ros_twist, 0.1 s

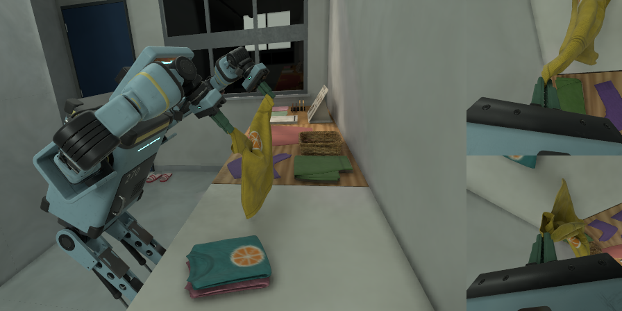R 517 -136 360, 53 26 -81, -73 62 -28, 3. L 614 195 406, 63 -27 -73, -60 42 -68, 4. Base. Camera 724 -956 556, -22 92 -31, 97 21 -7

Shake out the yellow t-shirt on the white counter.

right_twist: {linear: {x: 0.034, y: -0.050, z: 0.103}, angular: {x: -0.10, y: -0.28, z: 0.26}}
right_gripper: {position: 0.003}
left_twist: {linear: {x: -0.032, y: 0.004, z: 0.071}, angular: {x: -0.34, y: 0.09, z: 0.19}}
left_gripper: {position: 0.001}
cmd_vel: {linear: {x: 0.000, y: 0.000}, angular: {z: 0.00}}
